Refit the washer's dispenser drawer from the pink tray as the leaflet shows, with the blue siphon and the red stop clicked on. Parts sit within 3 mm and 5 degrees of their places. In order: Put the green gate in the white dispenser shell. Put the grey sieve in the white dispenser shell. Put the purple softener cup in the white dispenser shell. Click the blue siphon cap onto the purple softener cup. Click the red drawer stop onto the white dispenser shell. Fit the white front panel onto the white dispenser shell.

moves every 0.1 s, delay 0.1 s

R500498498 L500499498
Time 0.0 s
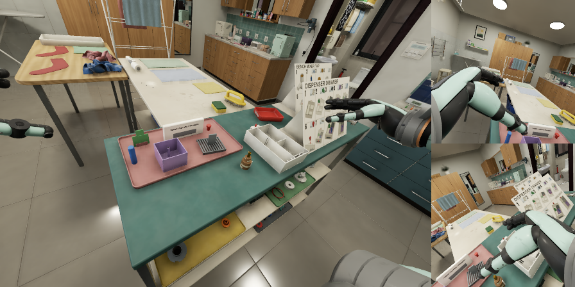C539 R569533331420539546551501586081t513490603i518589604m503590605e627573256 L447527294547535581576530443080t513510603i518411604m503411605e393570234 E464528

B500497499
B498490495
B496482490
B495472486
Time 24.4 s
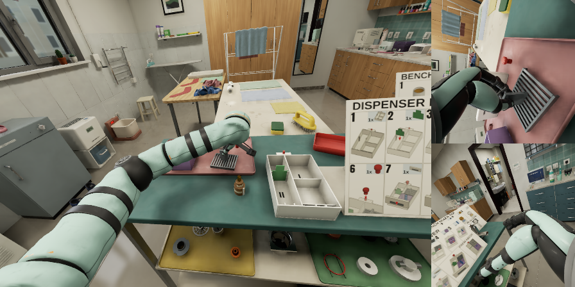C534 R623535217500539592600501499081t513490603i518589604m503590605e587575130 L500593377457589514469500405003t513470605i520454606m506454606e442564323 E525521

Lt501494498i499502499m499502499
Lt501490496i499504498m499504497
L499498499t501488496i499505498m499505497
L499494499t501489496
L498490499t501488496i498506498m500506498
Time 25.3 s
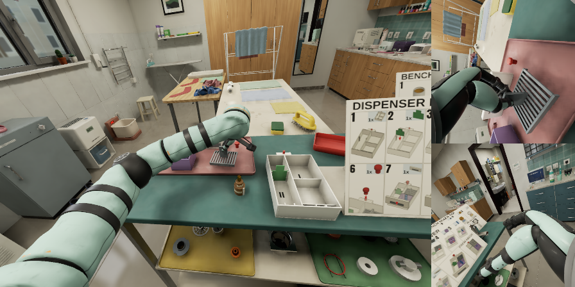C534 R623535217500539592600501499081t513490603i518589604m503590605e587575130 L500587377457589514469500405001t513468604i520454606m506455605e442561324 E525521

L499498499
hold
L499497499500501500500
L504493496500505500500
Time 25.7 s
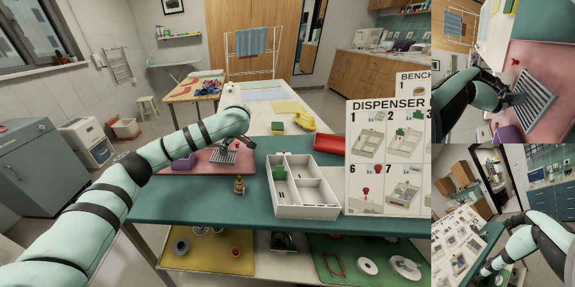C534 R623535217500539592600501499081t513490603i518589604m503590605e587575129 L500587377457589514469500405001t513469604i519454606m506455605e442561324 E525521

L512488493500510500500
L524484488499517500500
L534482483498522500500
L539482480498525500500
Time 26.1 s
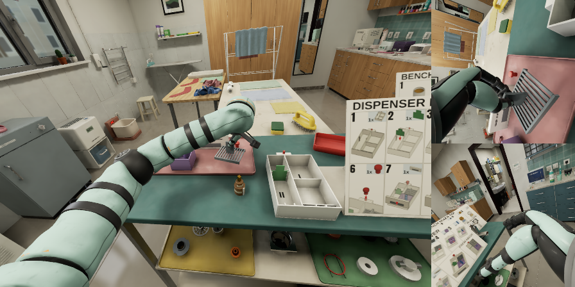C534 R623535217500539592600501499081t513490603i518589604m503590605e587575129 L510581372461589522447498415001t513468604i519454606m506455605e445559324 E525521

L540484480499527500500
L539487480499527500500
L539488480498527501500
L539489481498528501500
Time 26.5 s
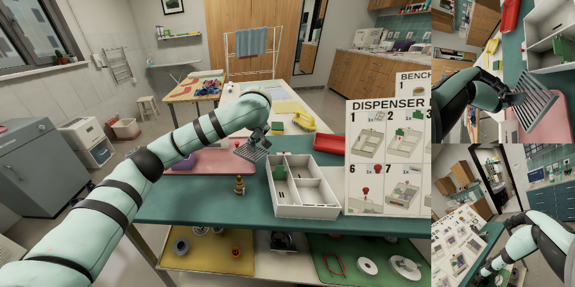C534 R623535217500539592600501499081t513490603i518589604m503590605e587575129 L529575363471589535417495444001t513468604i519454606m506455605e453558324 E525521

L539490481499528500500
L539491480499527500500
L539493480499527501500
L539496481499526501500
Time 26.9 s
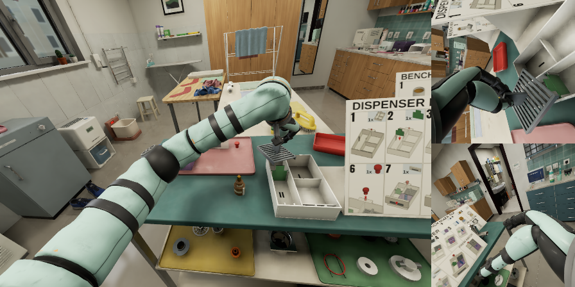C534 R623535217500539592600501499081t513490603i518589604m503590605e587575129 L547572355486590542402493483001t513468604i519454606m506455605e464557322 E525521

L537500482499524501500
L529505486500521500500
L520510490500516500500
L509511494500509500500
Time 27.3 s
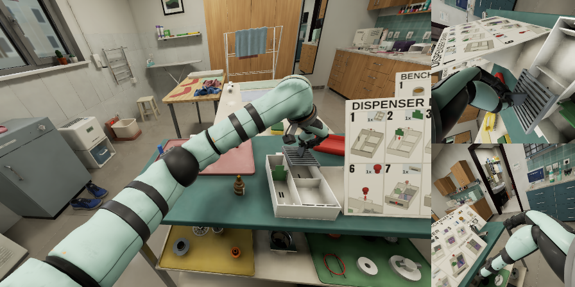C534 R623535217500539592600501499081t513490603i518589604m503590605e587575130 L561574349498590544402491515001t513468604i519454606m506455605e474558318 E525521

L501509498
L498505499
hold
hold
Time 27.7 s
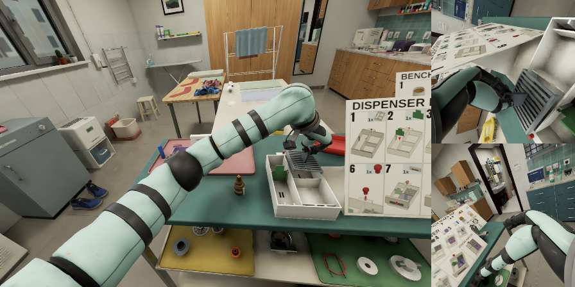C534 R623535217500539592600501499081t513490603i518589604m503590605e587575129 L562577348499590544402491517001t513468604i519454606m506455605e474560318 E525521

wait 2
L498499500500501500500
L498503500
L498507499
L499505499
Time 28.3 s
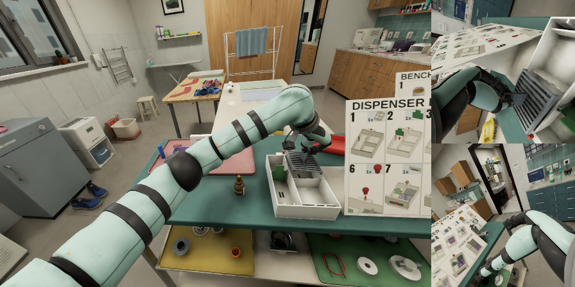C534 R623535217500539592600501499081t513490603i518589604m503590605e587575130 L562579348500590544402491518001t513468604i519454606m506455605e474561318 E525521

L501501499
L501499499500500499500
L500500499500500498500
L496501500500500494500
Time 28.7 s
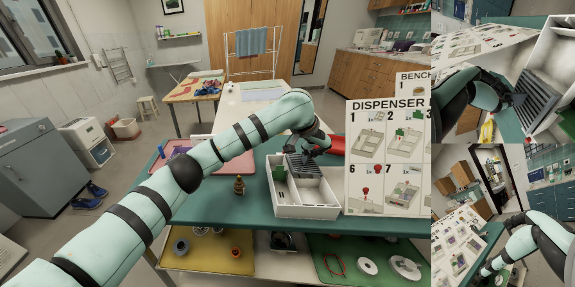C534 R623535217500539592600501499081t513490603i518589604m503590605e587575130 L563580348500590544402492518001t513468604i519454606m506455605e474562318 E525521

L493502501499500490500
L493503503499500493500
L496503504500500497500
L498505502
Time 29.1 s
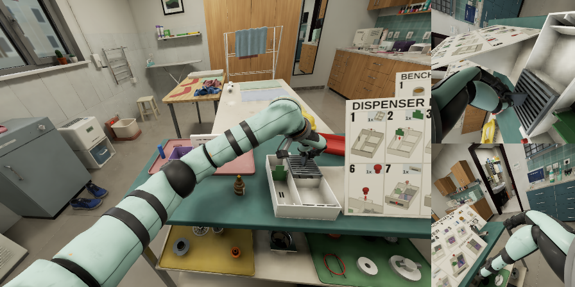C534 R623535217500539592600501499081t513490603i518589604m503590605e587575129 L562582349509590543402502518001t513468604i519454606m506455605e469567319 E525521

L499506500
L498503499
L498500499
hold
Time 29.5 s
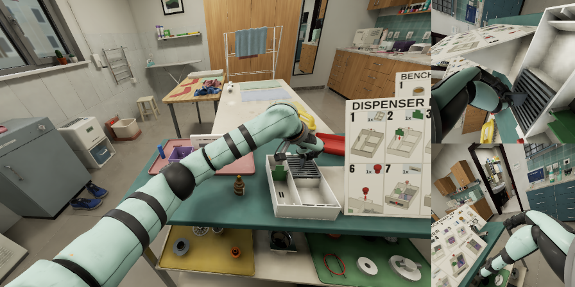C534 R623535217500539592600501499081t513490603i518589604m503590605e587575130 L561584349510590543402502518001t513468604i519454606m506455605e468568319 E525521

hold
L499504498500500499500
L499510498500500498500
L498514498
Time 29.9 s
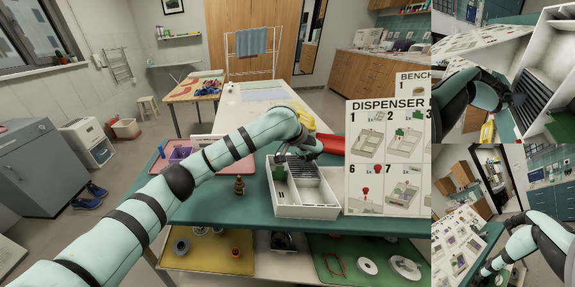C534 R623535217500539592600501499081t513490603i518589604m503590605e587575130 L561587349511590543402503518001t513468604i519454606m506455605e468570318 E525521

L498514499
L499512500
L499508500
L498503499
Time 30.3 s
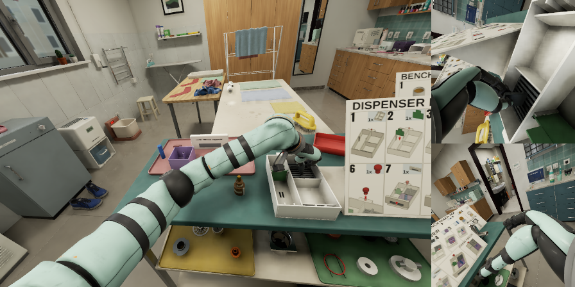C534 R623535217500539592600501499081t513490603i518589604m503590605e587575129 L562592349511590543402503518001t513468604i519454606m506455605e467573318 E525521

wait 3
Lt500494498i500503499m499503499
Lt500501500i500501500m500501500
Li500499500m500499500
Lt500501500i499498500m500498500
Lt500501500i500497500m500497500
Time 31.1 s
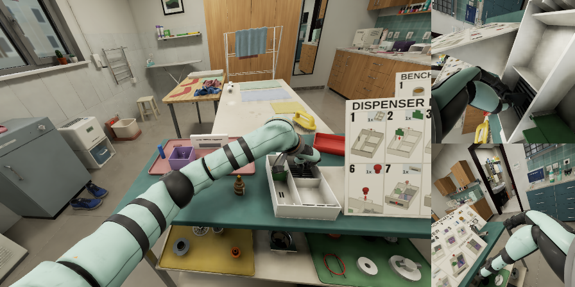C534 R623535217500539592600501499081t513490603i518589604m503590605e587575130 L561593349511590543402503518005t513471605i520453606m506453606e467574318 E525521

Lt500502500i500497500m500497500
Lt500504500i500495500m500495500
Lt500503500
hold
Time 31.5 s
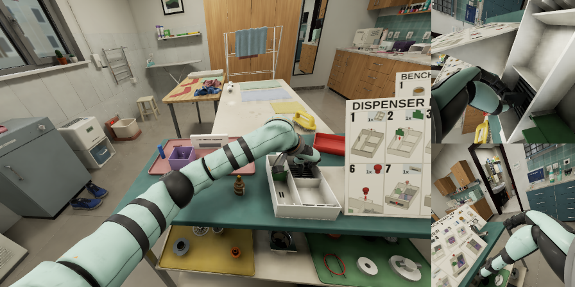C534 R623535217500539592600501499081t513490603i518589604m503590605e587575130 L561593349511590543402503518013t512474605i519448606m506448606e467574317 E525521

Li501499500
L499494500
L498484500499498500500
L489476502497494500500t500505500i500496500m500495500
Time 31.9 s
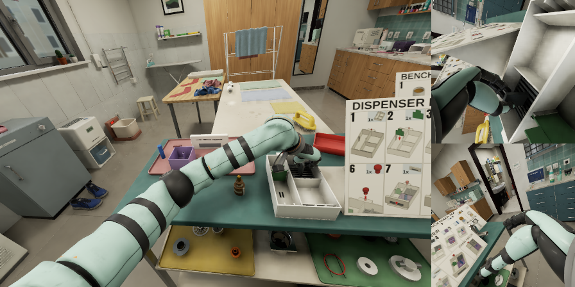C534 R623535217500539592600501499081t513490603i518589604m503590605e587575129 L561590349510590542402503517014t512474605i520447606m506447606e467572318 E525521

L475471507494488500500t500510500i500490500m500490500
L463474511491483500500t500515500i500485500m500485500
L456480513490481500500t500517500i500483500m500483500
L452485514490480500500t500518500i500483500m500483500
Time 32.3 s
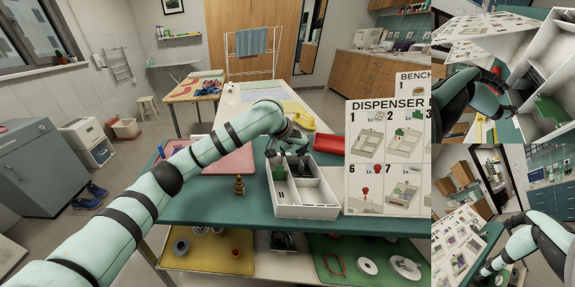C534 R623535217500539592600501499081t513490603i518589604m503590605e587575130 L547580354502594533400504493043t512488605i520432606m506432606e458567322 E525521

L450489515489479499500t500518500i500483500m500483500
L450492515489479498500t500517498i500485498m500484499
L449493515490479497500i500490498
L448495515490478496500
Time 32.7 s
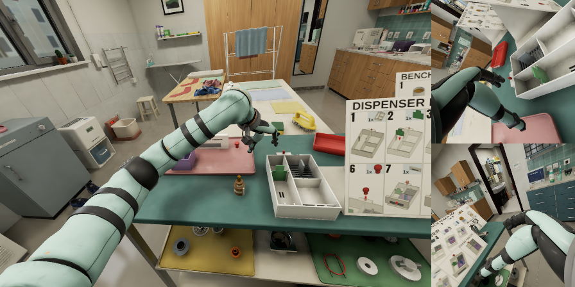C534 R623535217500539592600501499081t513490603i518589604m503590605e587575129 L525577360497598517408504462080t512509604i520414605m506412605e441564323 E525521

L449496515490478495500
L449497515490478494500
L448498515491478494500
L448499514492478493500
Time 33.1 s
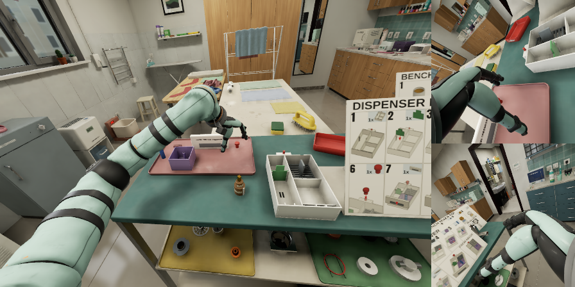C534 R623535217500539592600501499081t513490603i518589604m503590605e587575129 L503576367503600502426504432080t512511603i520411604m506411605e423562321 E525521

L449500514492479492500e465501487
L449501514493479492500
L449502514494479492500
L449503513496480492500
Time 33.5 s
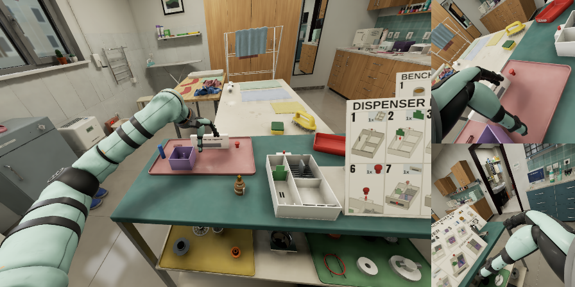C534 R623535217500539592600501499081t513490603i518589604m503590605e588575130 L481577373517598494453503412080t512511603i520410604m506411605e407562314 E525521

L449504513497480492500
L452505512497482492500
L458507510498484492500
L469508507499487494500
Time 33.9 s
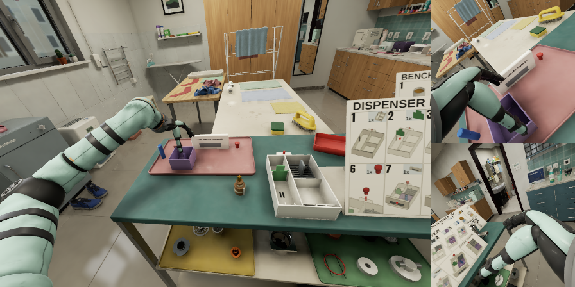C534 R624535217500539592600501499081t513490603i518589604m503590605e588575130 L461580379531595497480503402080t512511603i520410604m506411605e394560305 E525521

L483508504499492497500
L493506501499496498500
L498503499
hold
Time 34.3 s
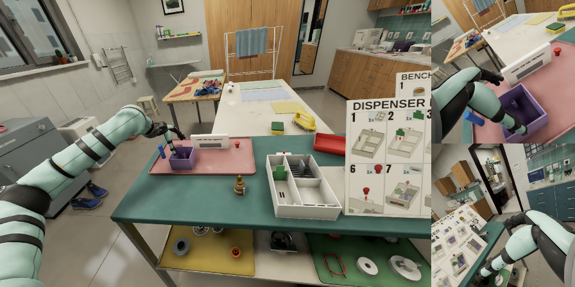C534 R624535217500539592600501499081t513490603i518589604m503590605e588575130 L456583381535594498487502401080t512511603i520410604m506411605e391560303 E525521

L500498499
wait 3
L501499499
L502499499
hold
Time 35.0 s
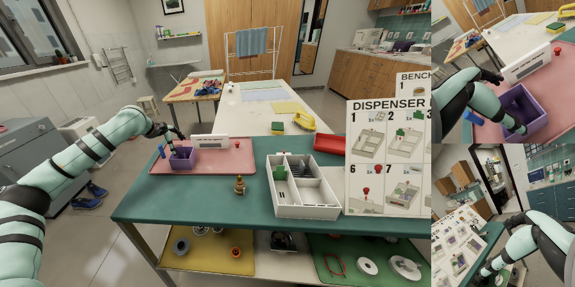C534 R624535217500539592600501499081t513490603i518589604m503590605e588575130 L457583381535594498487502401080t512511603i520410604m506411605e392561303 E525521

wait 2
Li499499500
Lt501506498i499493497m499496499
Lt500513493i498486492m499488494
Lt499516489i498483488m498484490
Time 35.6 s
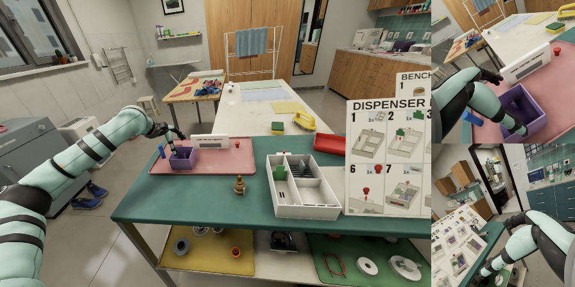C534 R624535217500539592600501499081t513490603i518589604m503590605e588575130 L457583381535594498487502401080t513517601i519404601m505406603e392561303 E525521

Lt499514489i499486488m498484488
Lt499508492m499489491
hold
Lt501502498
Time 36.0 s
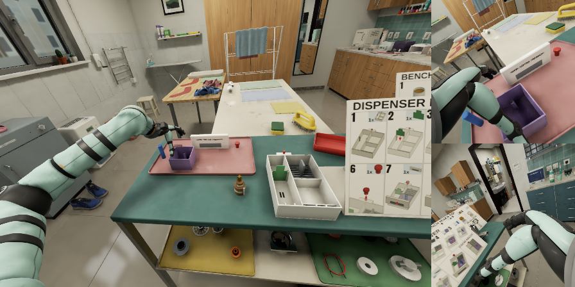C534 R624535217500539592600501499081t513490603i518589604m503590605e588575130 L457583381535594498487502401080t511530590i518391590m504390591e392561303 E525521

hold
L499500499t501495505i500505505m500506505
L499504499t500490508i499511509m500511509
L500507499t500489508i500511509m500512509
L500508499t500492505i500506504m500505504
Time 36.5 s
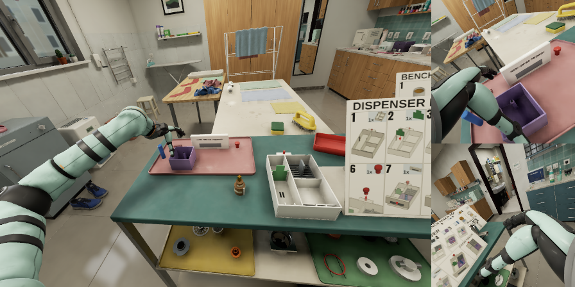C534 R624535217500539592600501499081t513490603i518589604m503590605e588575130 L457584381535594498487502401080t513527593i518395594m504395595e392561303 E525521

L500508499t500495503i500505503m500505503
L500508499t500497502
L500508499t500504498i500505502m500503501
L499507499t500506497i500501501m500501501
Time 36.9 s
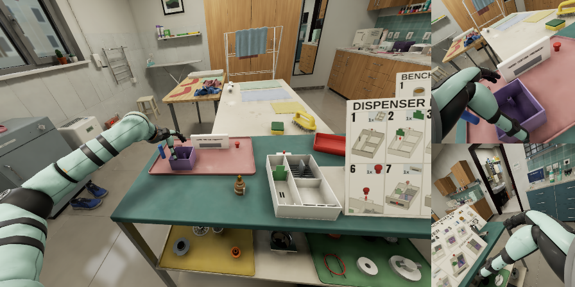C534 R624535217500539592600501499081t513490603i518589604m503590605e588575130 L457589381535594498487502401080t513518599i518404600m504403601e392564302 E525521

L499507499t500499500
L500507499i500501500m500501500
L500505499t500491504i500506502m500504501
Lt500498501i500499500m499500500
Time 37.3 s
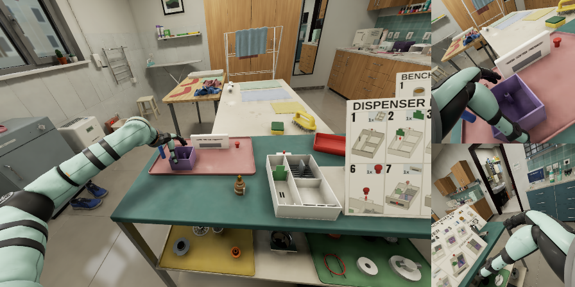C534 R624535217500539592600501499081t513490603i518589604m503590605e588575130 L457592381535594498487502401080t513519599i518405601m504404602e391565302 E525521

Lt500498501i500501501m500501501
Lt500502499i500500501m500501501
Lt500497502i500506503m500504503
Li500507503m500505503
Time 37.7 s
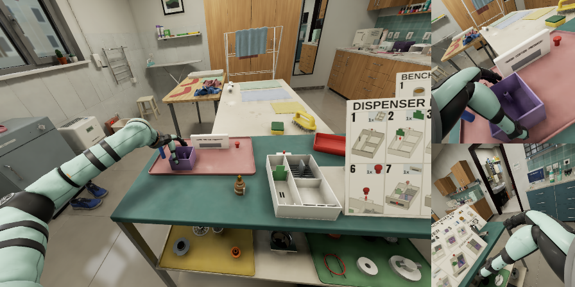C534 R624535217500539592600501499081t513490603i518589604m503590605e588575130 L457593381535594498487502401080t512516600i518407602m503406603e391565302 E525521

Li500507502m500505501
Lt500495502m500506500
Lt500495502i500505500
Lt501500500i500501500m500506500
